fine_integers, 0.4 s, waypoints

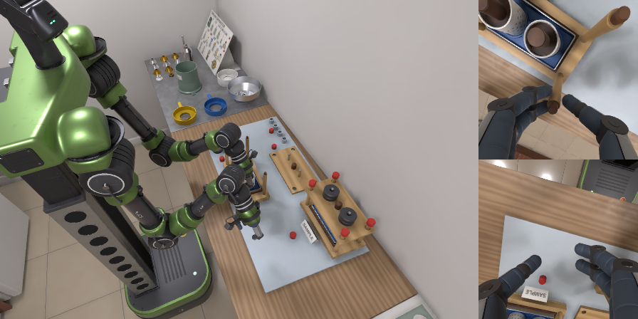R 399 -351 191, 0 0 -100, -32 95 0, 43, tips 0 -31 145, 12 30 147, -12 30 147. L 461 -144 174, -1 7 -100, 38 -92 -7, 13, tips 0 14 145, 12 -16 147, -12 -16 147. Base. Camera 230 -763 1085, 22 61 -76, 92 -38 -4
39898,-35056,19062,-5141,30975,-35,4337,0,-3083,14517,1151,2954,14687,-1152,2974,14661,46145,-14364,17361,-30102,-5956,-31,1308,0,1381,14524,1152,-1626,14655,-1152,-1647,14672,0,0,0

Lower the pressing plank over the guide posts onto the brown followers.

44545,-32632,19813,-6836,30744,144,4341,0,-3090,14512,1152,2938,14678,-1152,2986,14654,45893,-11015,22969,-30128,-6320,-51,7107,0,4480,14544,1152,-4450,14672,-1152,-4447,14689,-5,2,-3
